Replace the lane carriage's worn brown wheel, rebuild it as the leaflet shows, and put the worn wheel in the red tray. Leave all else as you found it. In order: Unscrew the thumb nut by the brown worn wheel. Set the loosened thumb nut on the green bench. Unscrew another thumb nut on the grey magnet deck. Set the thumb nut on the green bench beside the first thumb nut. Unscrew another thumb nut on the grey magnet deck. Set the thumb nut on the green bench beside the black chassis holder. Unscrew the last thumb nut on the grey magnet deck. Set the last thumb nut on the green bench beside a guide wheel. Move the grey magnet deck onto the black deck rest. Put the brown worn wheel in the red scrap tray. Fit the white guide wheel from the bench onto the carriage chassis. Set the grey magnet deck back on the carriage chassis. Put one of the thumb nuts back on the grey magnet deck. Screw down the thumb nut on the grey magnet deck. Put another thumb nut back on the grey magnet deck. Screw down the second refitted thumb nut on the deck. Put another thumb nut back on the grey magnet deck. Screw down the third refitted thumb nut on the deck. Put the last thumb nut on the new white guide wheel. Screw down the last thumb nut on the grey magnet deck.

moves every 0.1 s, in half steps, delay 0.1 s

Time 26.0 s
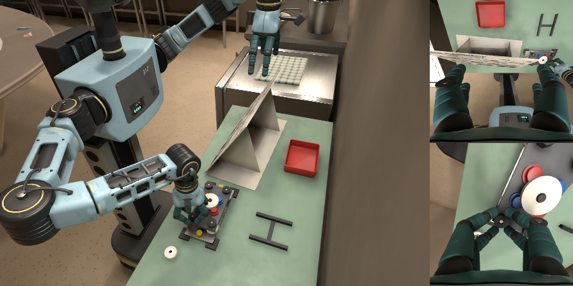C542 R476667360500600499599500484008t519488631i519512631m481512631r481488631e411601321 L530582426500600500463500407111t519566631i519434631m481434631r481566631e501561488

R500500502500668498500
R500500502500666498500
R500498502500666498500
R498498502500668498500e502500500
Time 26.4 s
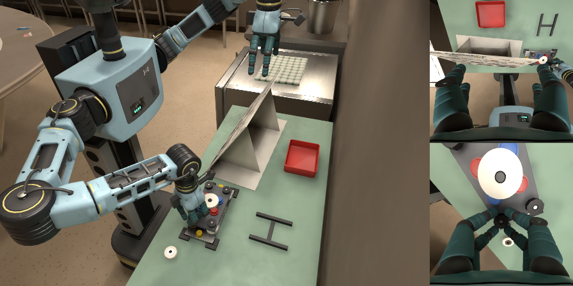C542 R476667360500600499550500414008t519488631i519512631m481512631r481488631e411602321 L530582426500600500463500407111t519566631i519434631m481434631r481566631e501561488

R498498502500668498500
R498498502500660498500
R498498504500618500500
R498500504500570500500
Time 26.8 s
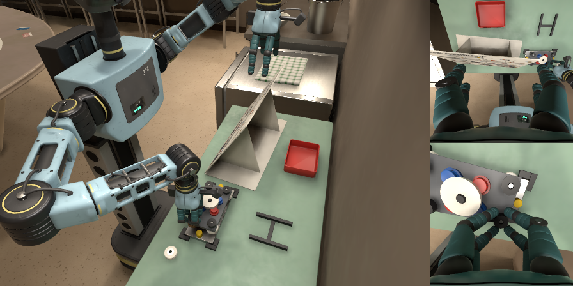C542 R476667360500600499470500405008t519488631i519512631m481512631r481488631e411602321 L530582426500600500463500407111t519566631i519434631m481434631r481566631e501561488

hold
hold
R500498502
hold
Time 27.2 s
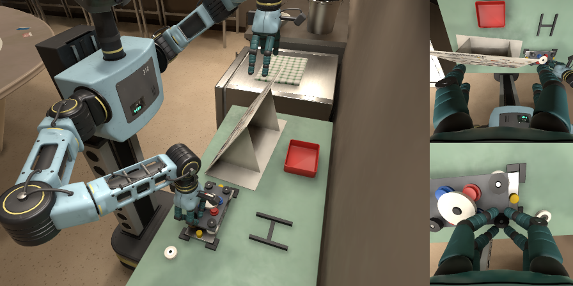C542 R476667360500600499457500410008t519488631i519512631m481512631r481488631e411602321 L530582426500600500463500407111t519566631i519434631m481434631r481566631e501561488

R500498502500498500500t500505500i500495500m500495500r500504500
R498498502500488500500
R498498502500472500500t500505500i500494500m500495500r500504500
R498498502500430500500t500505500i500495500m500495500r500504500
R498498502500388500500r500504500e504496500
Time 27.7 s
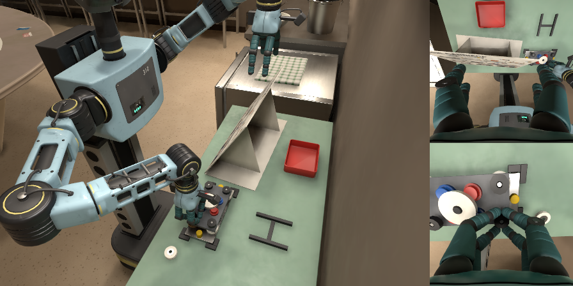C542 R476667360500600500465500406000t519493631i519508632m481508631r481491631e411602321 L530582426500600500463500407111t519566631i519434631m481434631r481566631e501561488

R498498502500356500500t500502499i500497499m500498499r500501500
R500500502500340500500t500507497i500488495m500490496r500509496
R500500502500334500500t500511494i500481490m500484491r500516492
R500500502500332500500t500513493i500477488m500480489r500520489e504494500 Le498502498
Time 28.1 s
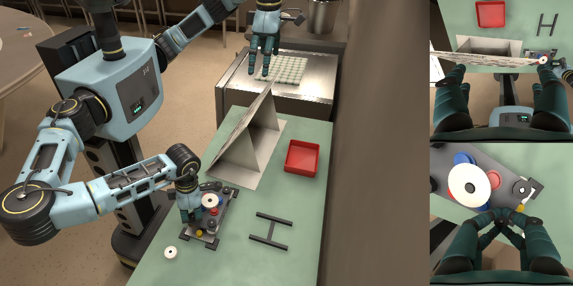C542 R476667360500600500536500407000t519495631i519507632m481505631r481492631e411602321 L530582426500600500463500407111t519566631i519434631m481434631r481566631e501561488

R498498502500332500500i500478488
R498498502500332500500r500519490
R498498502498332500500
R498498502498330500500
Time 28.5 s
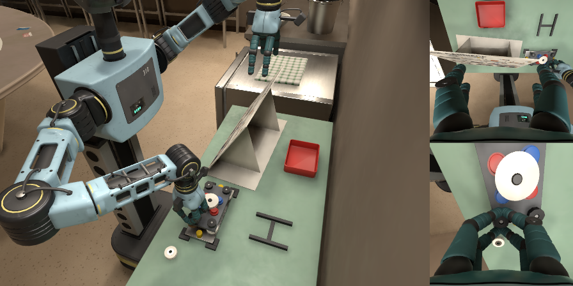C542 R476667360500600500595500469000t519496630i519507632m481504631r481493631e411601321 L531582426500600500463500407111t519566631i519434631m481434631r481566631e501561488

R498498502498330500500e506496500
R498498502500330502500 Le502506494
R500498502500330502500
R500498502500330500500e506498502
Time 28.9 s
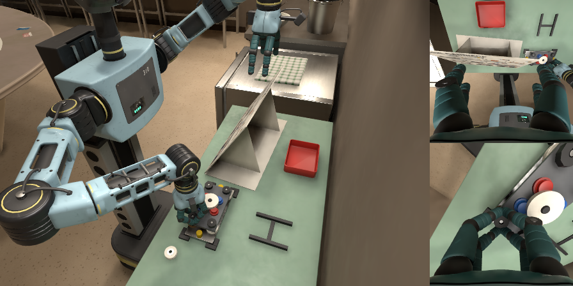C542 R476667360500600500584500555000t519496630i519507632m481504631r481493631e411601321 L530582426500600500463500407111t519566631i519434631m481434631r481566631e501561488

R498498502498332500500
R498498502498332500500
R498500502498332500500
R498498502500330500500e504494500 Le498502498
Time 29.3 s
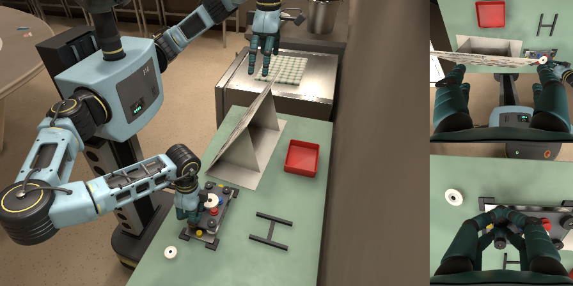C542 R476667360500600500510500599000t519496630i519507632m481504631r481493631e411601321 L530582426500600500463500407111t519566631i519434631m481434631r481566631e501561488

R498498502500330500500
R498498502500330500500
R500498502498332500500
R500500502498340500500
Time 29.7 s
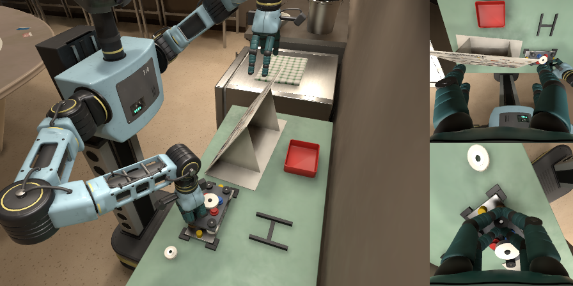C542 R476667360500600500428500570000t519496630i519507632m481504631r481493631e411600321 L530582426500600500463500407111t519566631i519434631m481434631r481566631e501561488

R500500502498380500500
R500500502500428500500
hold
hold
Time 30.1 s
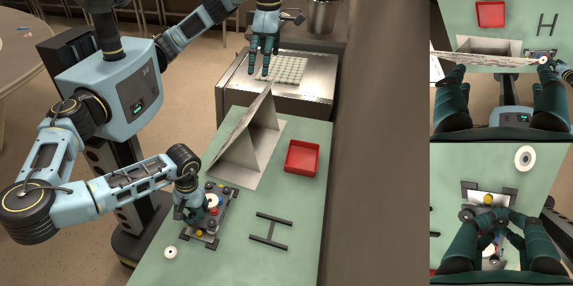C542 R476667360500600500401500516000t519496630i519507632m481504631r481493631e411601321 L530582426500600500463500407111t519566631i519434631m481434631r481566631e501561488

hold
hold
R498498502500516500500i500479488m500482490
R498498502500536500500t499507496i500485492m500488493r500513493e500494502
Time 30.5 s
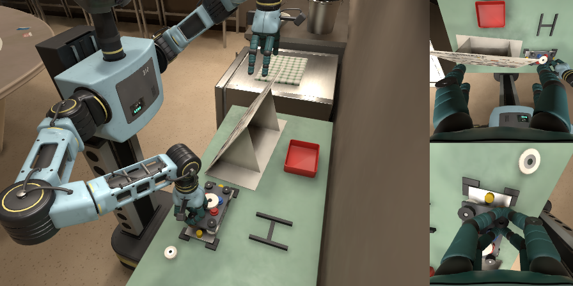C542 R476667360500600500401500514000t519496630i519507632m481504631r481493631e411601321 L530582426500600500463500407111t519566631i519434631m481434631r481566631e501561488

R498498502500578500500t499499499i500496497m500499498r500503498
R500500502500616500500t500493500i500505499m500507500r500495500
R500500502500646500500t500493501i500506500m500507501
R500498502500660500500r500495501e502498500 Le498502498
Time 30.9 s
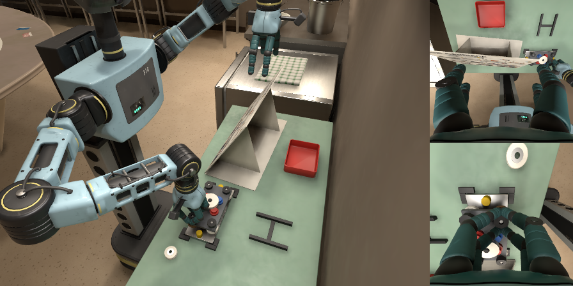C542 R476667360500600500415500552000t519491630i519508631m481508631r481492630e411601321 L530582426500600500463500407111t519566631i519434631m481434631r481566631e501561488

R498498502500666500500i500505501r500496501
R498498502500666500500m500501500r500498500
R498498502500668500500i500501500r500499500
R498500502500668500500e502500502
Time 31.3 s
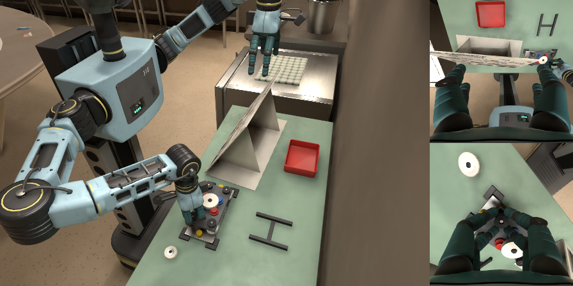C542 R476667360500600500484500599009t519488631i519513631m481512631r481488631e411601321 L530582426500600500463500407111t519566631i519434631m481434631r481566631e501561488

R500500502500668500500
R500500502500668500500
R500498502500668500500
R498498502500668500500e502500500
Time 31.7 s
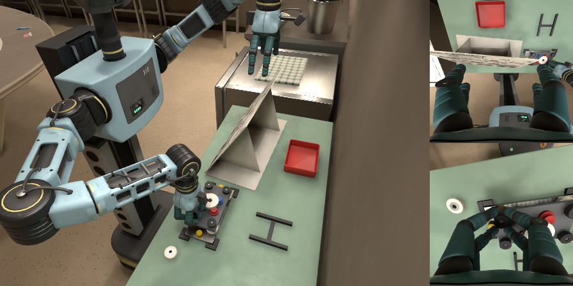C542 R476667360500600500567500574009t519488631i519513631m481512631r481488631e411601321 L530582426500600500463500407111t519566631i519434631m481434631r481566631e501561488

R498498502500668500500 Le500504494
R498498502500668498500e502500498
R498498502500668498500
R498498502500666498500
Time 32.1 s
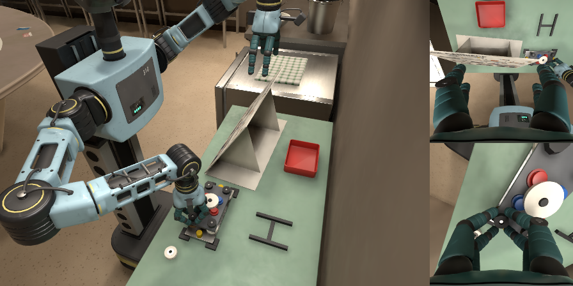C542 R476667360500600500600500495009t519488631i519512631m481512631r481488631e411601321 L530582426500600500463500407111t519566631i519434631m481434631r481566631e501561488

R498500502500666500500e502500498
R500500502500668500500
R500498502500668500500
R500498502500668498500e502500498
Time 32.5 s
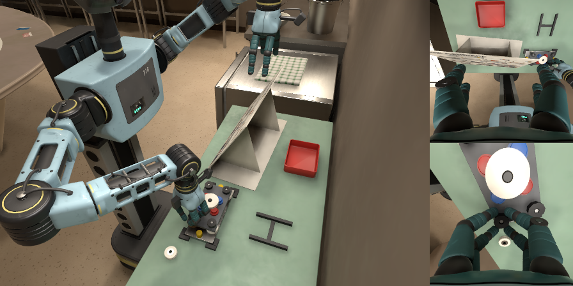C542 R476667360500600500559500420009t519488631i519512631m481512631r481488631e411602321 L530582426500600500463500407111t519566631i519434631m481434631r481566631e501561488

R498498502500668498500
R498498502500660498500
R498498502500618500500
R498500504500570500500
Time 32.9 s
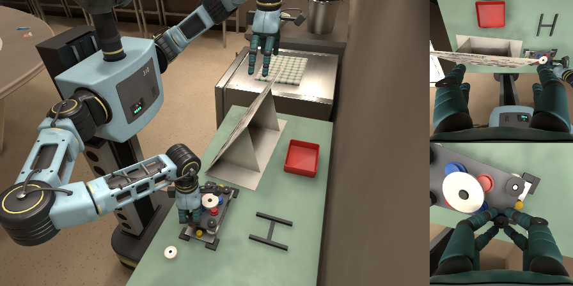C542 R476667360500600500477500403009t519488631i519512631m481512631r481488631e411602321 L530582426500600500463500407111t519566631i519434631m481434631r481566631e501561488

hold
hold
R500498502
hold
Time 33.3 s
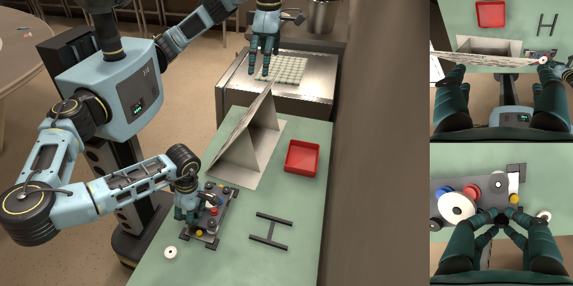C542 R476667360500600500457500410009t519488631i519512631m481512631r481488631e411602321 L530582426500600500463500407111t519566631i519434631m481434631r481566631e501561488

R500498502500498500500t500506500i500495500m500495500r500505500
R498498502500488500500
R498498502500470500500t500506500i500495500m500494500
R498498502500430500500t500504500i500495500m500495500r500505500e502496498
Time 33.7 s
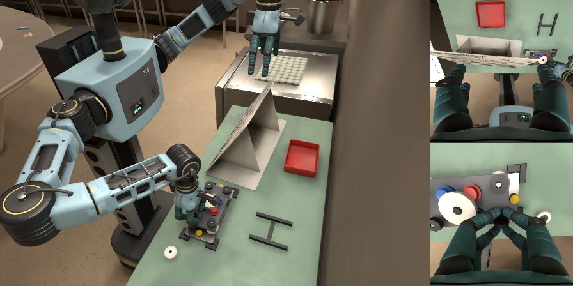C542 R476667360500600500462500408000t519493632i519508631m481508631r481492631e411602321 L530582426500600500463500407111t519566631i519434631m481434631r481566631e501561488

R498498502500388500500t500503499i500497499m500496499r500503499
R500498502500356500500t500508496i500489495m500489495r500511496
R500498502500340500500t500513493i500481490m500482490r500518491e504496498
R500498502500334500500t500514493i500479489m500480489r500520489
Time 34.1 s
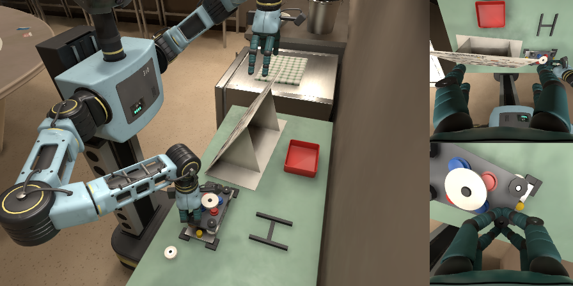C542 R476667360500600500525500403000t519496631i519507631m481505631r481493631e411602321 L530582426500600500463500407111t519566631i519434631m481434631r481566631e501562488

R498498502500332500500m500481489
R498498502500332500500t500512494e504496498
R500498502500332500500
R500498502500332500500
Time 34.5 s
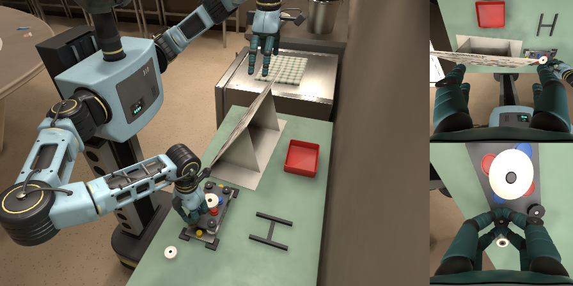C542 R476667360500600500591500459000t519496630i519507631m481504631r481494631e411601321 L530582426500600500463500407111t519566631i519434631m481434631r481566631e501561488

R500498502500330500500
R498498502498330500500e504496500 Le498502498
R498498502498330500500
R498498502500332500500
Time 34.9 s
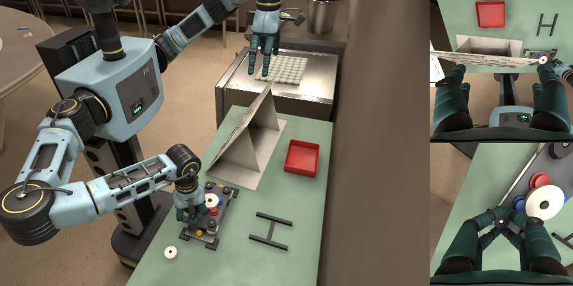C542 R476667360500600500589500545000t519496630i519507631m481504631r481494631e411601321 L530582426500600500463500407111t519566631i519434631m481434631r481566631e501561488

R498498502500332500500
R500498502500332500500e504498500
R500498502498330500500
R498498502498330500500
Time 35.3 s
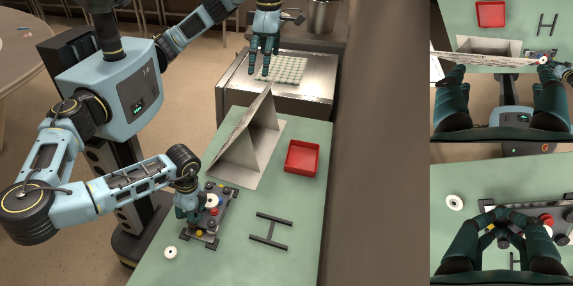C542 R476667360500600500521500598000t519496630i519507631m481504631r481494631e411601321 L530582426500600500463500407111t519566631i519434631m481434631r481566631e501561488

R498498502498330500500e504494500 Le498500498
R498498502500330500500
R498498502500332500500
R498498502500332500500
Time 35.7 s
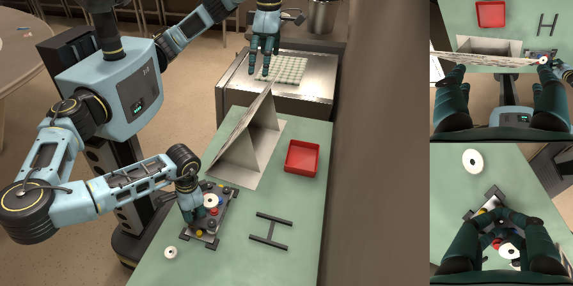C542 R476667360500600500437500577000t519496630i519507631m481504631r481494631e411600321 L531582426500600500463500407111t519566631i519434631m481434631r481566631e501561488

R498498502498340500500
R498498502498380500500
R498498502498428500500
R500498502500468500500
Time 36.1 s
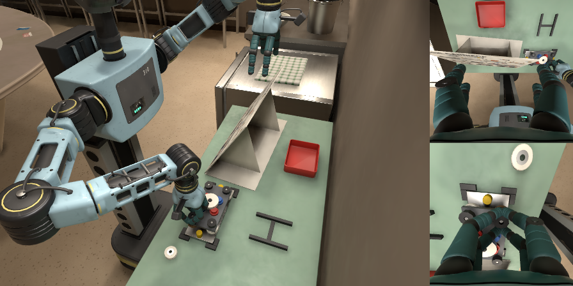C542 R476667360500600500402500518000t519496630i519507631m481504631r481494631e411601321 L531582426500600500463500407111t519566631i519434631m481434631r481566631e501561488

Rt499510495i500483491m500484492r500516492
Rt499508496i500485493m500487493r500513493
hold
hold
R498498502500516500500e502494502
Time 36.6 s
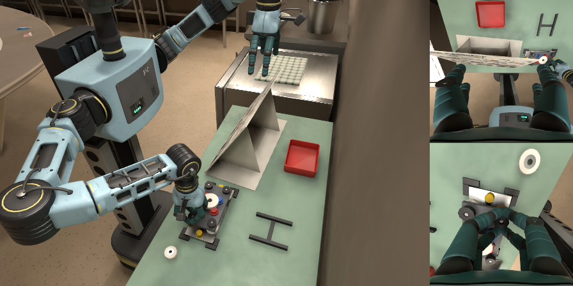C542 R476667360500600500401500513000t519496631i519507631m481505631r481493631e411601321 L530582426500600500463500407111t519566631i519434631m481434631r481566631e501561488

R498498502500536500500t500505497i500490494m500492495r500509495 Le502508494
R498498502500578500500t500497500i500498498m500501499r500501499
R498498502500616500500t500493500i500504500m500506500r500495500e502496502
R498498502500646500500t500493500i500505500m500506500
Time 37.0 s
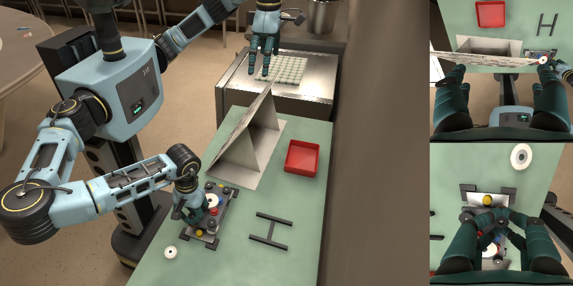C542 R476667360500600500410500544000t519493631i519507630m481508631r481493630e411601321 L531582426500600500463500407111t519566631i519434631m481434631r481566631e501562488

R498498502500660500500r500495500
R500498502500664500500i500504500m500503500r500496501
R500500502500666500500
R500500502500668500500i500501500e504502502
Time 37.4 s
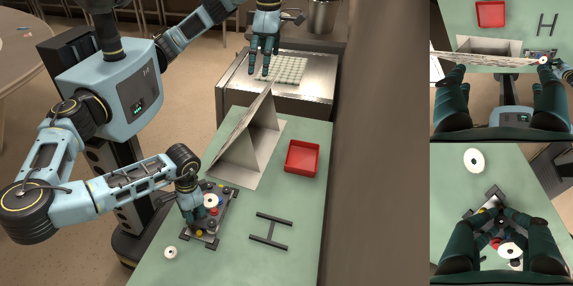C542 R476667360500600500473500596008t519488631i519512631m481512631r481488631e411601321 L530582426500600500463500407111t519566631i519434631m481434631r481566631e501562488

R498500502500668500500r500500501
R498498502500668500500r500501500
R498498502500668500500r500501500e500498502
R498498502500668500500
